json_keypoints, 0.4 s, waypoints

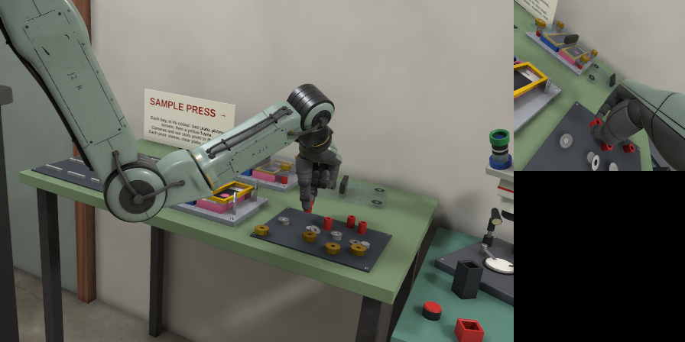R 506 -369 48, 2 0 -100, 99 -13 2, 3, tips 19 41 148, 21 73 150, 8 53 78, -13 49 70. Camera -491 -542 431, 91 27 -31, 31 -95 8
{"arm": {"points": [503.1, -369.1, 168.4, 494.4, -367.7, 48.2, 517.3, -370.8, 48.7], "thumb": [19.2, 41.0, 148.4], "index": [21.0, 73.2, 150.0], "middle": [8.4, 53.5, 78.0], "ring": [-13.2, 49.4, 70.3]}}

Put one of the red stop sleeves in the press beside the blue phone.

{"arm": {"points": [509.9, -336.2, 198.8, 502.6, -334.8, 78.6, 522.4, -337.4, 79.1], "thumb": [20.3, 46.4, 146.5], "index": [22.3, 68.6, 148.4], "middle": [8.4, 53.6, 77.5], "ring": [-13.2, 50.2, 68.8]}}
